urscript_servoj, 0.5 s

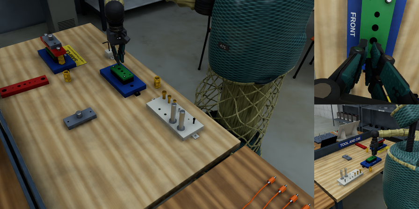R joints 94 73 91 129 -86 -93 -19, 558 -332 930, 1 0 -100, 97 -26 1, 8. Torso joints 573. Base. Camera 1162 624 1632, -50 -56 -67, -75 66 1
servoj([1.6478, 1.2716, 1.5800, 2.2463, -1.5083, -1.6168, -0.3331])
rq_move(237)
set_torso([0.573])
set_base([0.000, 0.000, 0.0000])

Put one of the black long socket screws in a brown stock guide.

servoj([1.6366, 1.2729, 1.5644, 2.2493, -1.5274, -1.5978, -0.3325])
rq_move(254)
set_base([0.000, 0.000, -0.0001])
